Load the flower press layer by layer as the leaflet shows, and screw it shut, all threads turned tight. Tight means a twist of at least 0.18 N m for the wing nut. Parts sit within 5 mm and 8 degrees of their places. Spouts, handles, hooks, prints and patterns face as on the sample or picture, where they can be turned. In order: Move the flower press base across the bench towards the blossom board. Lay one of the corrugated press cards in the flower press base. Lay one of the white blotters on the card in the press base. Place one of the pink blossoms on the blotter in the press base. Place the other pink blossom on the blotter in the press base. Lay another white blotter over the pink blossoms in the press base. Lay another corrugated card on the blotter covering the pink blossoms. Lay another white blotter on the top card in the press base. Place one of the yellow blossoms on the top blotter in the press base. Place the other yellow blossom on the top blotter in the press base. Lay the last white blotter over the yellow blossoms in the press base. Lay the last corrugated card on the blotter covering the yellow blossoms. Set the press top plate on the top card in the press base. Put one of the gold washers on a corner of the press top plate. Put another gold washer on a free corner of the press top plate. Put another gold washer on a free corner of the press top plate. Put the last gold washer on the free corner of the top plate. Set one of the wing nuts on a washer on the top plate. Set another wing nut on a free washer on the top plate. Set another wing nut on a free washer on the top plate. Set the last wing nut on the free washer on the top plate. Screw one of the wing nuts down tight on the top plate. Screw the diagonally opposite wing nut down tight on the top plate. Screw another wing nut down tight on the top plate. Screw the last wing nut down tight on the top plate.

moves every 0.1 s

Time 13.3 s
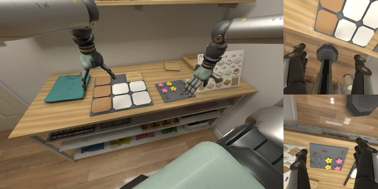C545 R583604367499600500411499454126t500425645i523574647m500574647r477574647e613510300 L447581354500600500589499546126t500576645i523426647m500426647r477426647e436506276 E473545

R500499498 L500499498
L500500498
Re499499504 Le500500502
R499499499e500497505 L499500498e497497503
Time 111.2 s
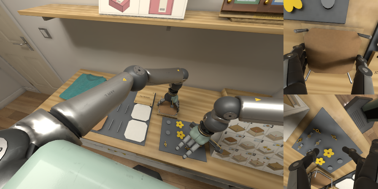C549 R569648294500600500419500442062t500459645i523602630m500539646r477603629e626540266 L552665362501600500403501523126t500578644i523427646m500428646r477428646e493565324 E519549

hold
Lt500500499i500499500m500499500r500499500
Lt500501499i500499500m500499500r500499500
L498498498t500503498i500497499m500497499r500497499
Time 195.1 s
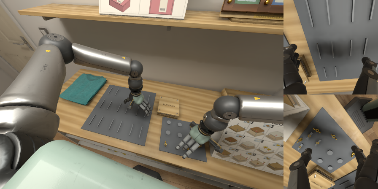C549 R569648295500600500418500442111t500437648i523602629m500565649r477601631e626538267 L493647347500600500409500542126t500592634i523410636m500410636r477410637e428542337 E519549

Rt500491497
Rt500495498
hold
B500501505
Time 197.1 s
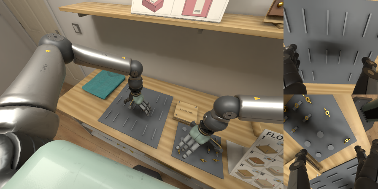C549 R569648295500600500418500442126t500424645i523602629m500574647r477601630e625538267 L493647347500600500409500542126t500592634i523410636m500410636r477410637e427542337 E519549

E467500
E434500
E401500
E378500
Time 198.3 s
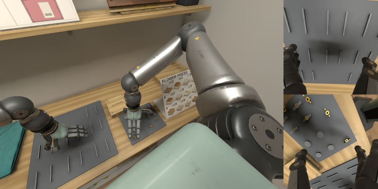C549 R491648324500600500497500400126t500424645i523602629m500574647r477601630e547538351 L402647294500600500412500453126t500592634i523410636m500410636r477410637e371542236 E466549

hold
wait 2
R502501506500496500500t500504500m500497500r500501499
R504504516500491500500t500507500m500493500
R506507529500485500500t500510500m500491500
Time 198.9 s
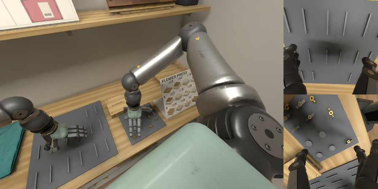C549 R491649327500600500503500400124t500428645i523602629m500570647r477601631e549538352 L402647294500600500412500453126t500592634i523410636m500410636r477410637e371542236 E466549

R508510540500480500500t500511500m500490499r500502498e522513501
R511513549499474500500t500509500m500490500e526516501
R515516554499471500500t500508500m500490500e525519500
R519516546500478501500t500506500m500490500
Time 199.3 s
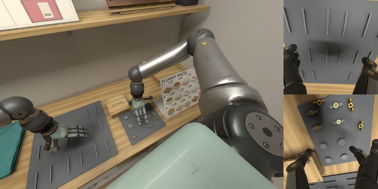C549 R496655348500600499539499408100t500439645i523602629m500557647r477600631e559544352 L402647294500600500412500453126t500592634i523410636m500410636r477410637e371542236 E466549

R522516536501485501500t500506500m500489500
R518512521501492500500t500507499m500489498e512512498
R515509511t500507499m500489494e511514499
R508504504t500508500m500489490e506510499
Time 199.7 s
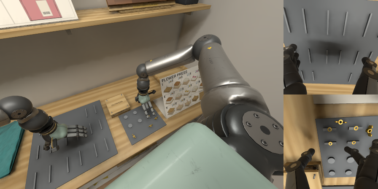C549 R503659359500600499551499414081t500446645i523602629m500545646r477600631e566548350 L402646294500600500412500453126t500592634i523410636m500410636r477410637e371541236 E466549

R502500501t500508499m500490487e500503500
Rt500509496m500491490e499501501
Rt500509492m500491494
Rt500509489m500490497
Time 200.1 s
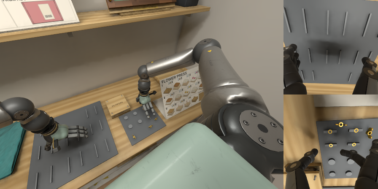C549 R505663360500600499551500414055t500457642i523602629m500530632r477600631e567551350 L402648294500600500412500453126t500592634i523410636m500410636r477410637e371543236 E466549

Rt500509487m500490499
Rt500509491m500495500
Rt500508495m500495500
Rt500507499m500496500
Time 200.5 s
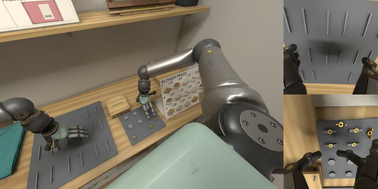C549 R505663360500600499551500414034t500469629i523602629m500521631r477600631e567551350 L402648294500600500412500453126t500592634i523410636m500410636r477410637e371543236 E466549

Rt500506500
Rt500506501
Rt500506500
hold
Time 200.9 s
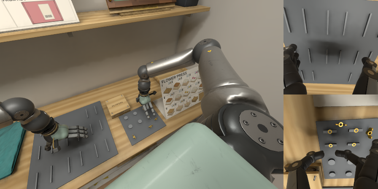C549 R505662360500600499551500414025t500475629i523602629m500518631r477600631e567551350 L402648294500600500412500453126t500592634i523410636m500410636r477410637e371543236 E466549

Rt500504500
Rt500500499i500499501m500498499r500501499
Rt500500499i500501500m500501500r500502498
Rm500499500
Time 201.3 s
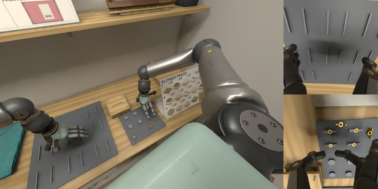C549 R505662360500600499551500414021t500478629i523603629m500517630r477600632e567551350 L402648294500600500412500453126t500592634i523410636m500410636r477410637e371543236 E466549

Rt500501500i500498502m500499500r500501499
Ri500499500m500501500r500503497
Rt500502500m500501500r500504496
Ri500502498r500504496
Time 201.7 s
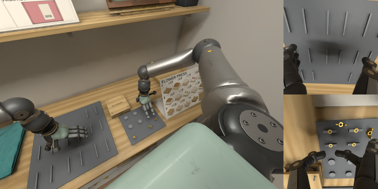C549 R505662360500600499551500414021t500480628i523599632m500518630r477599632e567551350 L402648294500600500412500453126t500592634i523410636m500410636r477410637e371543236 E466549

Ri500502498
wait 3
Ri500503498
hold
Ri500504496
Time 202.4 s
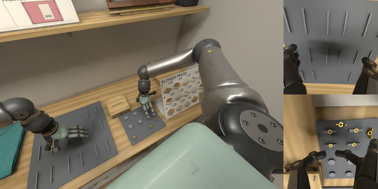C549 R505662360500600499551500414020t500480628i523600632m500518630r477599633e567551350 L402648294500600500412500453126t500592634i523410636m500410636r477410637e371543236 E466549

hold
hold
hold
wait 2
R499499498
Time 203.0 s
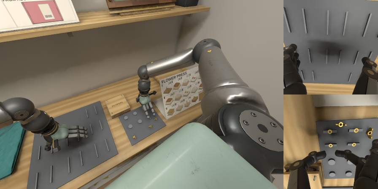C549 R505662360500600499551500414020t500480628i523602629m500518630r477599633e567551350 L402648294500600500412500453126t500592634i523410636m500410636r477410637e371543236 E466549

hold
R500499499
hold
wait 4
R501505499
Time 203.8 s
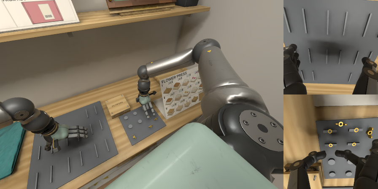C549 R504662359500600499551500414020t500480628i523602629m500518630r477599633e567551350 L402648294500600500412500453126t500592634i523410636m500410636r477410637e371543236 E466549

R502511499
R502513499
R502513499
R501512498
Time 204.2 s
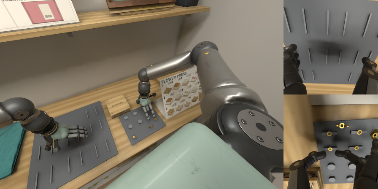C549 R505667359500600499551500414020t500480628i523602629m500518630r477599633e566554351 L402648294500600500412500453126t500592634i523410636m500410636r477410637e371543236 E466549

R500510498
R500505499
hold
hold
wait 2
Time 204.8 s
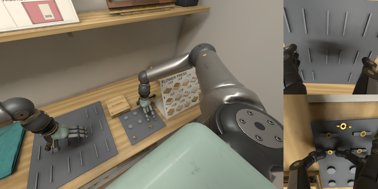C549 R505671359500600499551500414020t500480628i523602629m500518630r477599633e565556351 L402648294500600500412500453126t500592634i523410636m500410636r477410637e371543236 E466549

R500500499
hold
R500500499
Rt500501501
Rm500500501
R500501499
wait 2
Rt500503500m500497500
Rt500504500m500495500
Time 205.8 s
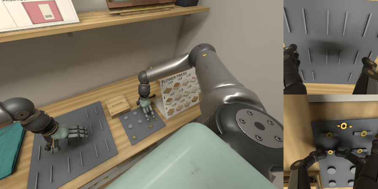C549 R505671360500600500551500414017t500482629i523602629m500516630r477599633e565556351 L402648294500600500412500453126t500592634i523410636m500410636r477410637e371543236 E466549

Rt500504500
Rt500503500m500496500
Rt500503501m500496501
Rt500503501m500496501
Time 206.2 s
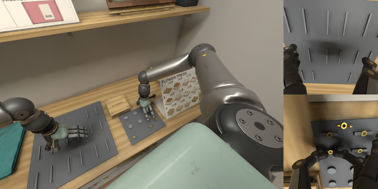C549 R505671360500600500551500414009t500485628i523602629m500512630r477599633e565556351 L402648294500600500412500453126t500592634i523410636m500410636r477410637e371543236 E466549

Rt500503501m500496501
Rt500504500m500495500
Rt500500499i500499501m500498499r500503497
Rt500502498i500496503m500495497r500501499
R501498499i500494505r500498502
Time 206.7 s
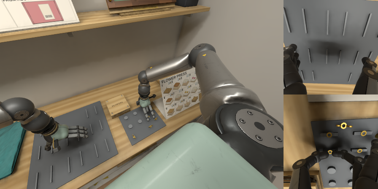C549 R505671360500600500551500414006t500486629i523600631m500510630r477597634e565556351 L402648294500600500412500453126t500592634i523410636m500410636r477410637e371543236 E466549

R501492499t500503498i500494505m500494497r500496503
R497484497i500494505r500496503
R491477493i500493505
R481476491500501500500i500493504r500496503
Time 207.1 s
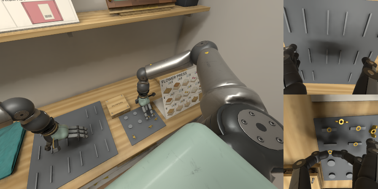C549 R503665358500600500551500414006t500486629i523594636m500510630r477593637e566553351 L402648294500600500412500453126t500592634i523410636m500410636r477410637e371543236 E466549

R469479492500503500500i500493504
R461485498500506500500i500494504
R454490506500509500500r500500499
R453493510500511499500i500495503r500501499
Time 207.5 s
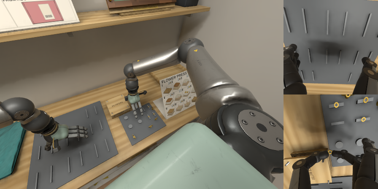C549 R487659358499600499543500410006t500486629i523586641m500510630r477590639e552552353 L402648294500600500412500453126t500592634i523410636m500410636r477410637e371543236 E466549

R451493511500512500500r500499500e450500499
R452492512500512500500r500495503e450500496
R452492512500511500500e450502494
R452493511500511501500r500495503e450502491
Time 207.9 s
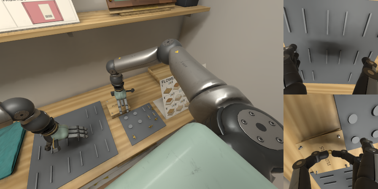C549 R462655364500600498525498403006t500486629i523583643m500510630r477586641e531551351 L402648294500600500412500453126t500592634i523410636m500410636r477410637e371543236 E466549

R452493511501511501500e449505487
R452493512501511500500e445506480
R453495511500512500500
R457495511501511500500
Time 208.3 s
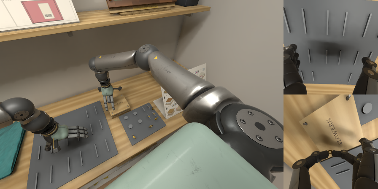C549 R441653370500600498507498400006t500486629i523583643m500510630r477584642e508554343 L402648294500600500412500453126t500592634i523410636m500410636r477410637e372543236 E466549

R466499509501508500500
R480505505501505501500
R492509502
R501509501
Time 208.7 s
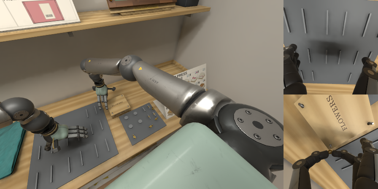C549 R433656372499600499501499400006t500486629i523583643m500510630r477584642e493559333 L403648294500600500412500453126t500592634i523410636m500410636r477410637e372543236 E466549

R503505500500500500500
hold
hold
hold
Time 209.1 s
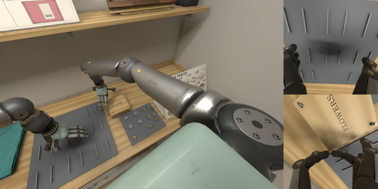C549 R433657372499600499501499400006t500486629i523583643m500510630r477584642e492560332 L403648294500600500412500453126t500592634i523410636m500410636r477410637e372543236 E466549

R503499498
hold
hold
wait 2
R504499498
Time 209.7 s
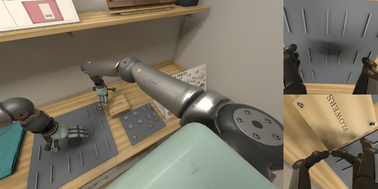C549 R433657372499600499501499400006t500486629i523583643m500510630r477584642e492560332 L403648294500600500412500453126t500592634i523410636m500410636r477410637e372543236 E466549

R505498498
hold
hold
hold
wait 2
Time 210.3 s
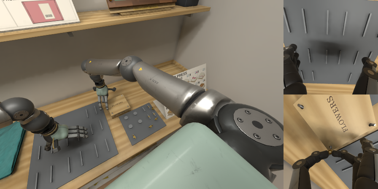C549 R434656372499600499501499400006t500486629i523583643m500510630r477584642e493560333 L403648294500600500412500453126t500592634i523410636m500410636r477410637e372543236 E466549

hold
R502504497
R502508496
R502508497
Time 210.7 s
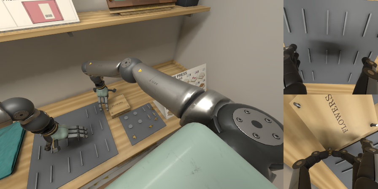C549 R434659371500600499501499400006t500486629i523583643m500510630r477584642e493561332 L403648294500600500412500453126t500592634i523410636m500410636r477410637e372543236 E466549

R502505498
R503505498
R503504499
hold
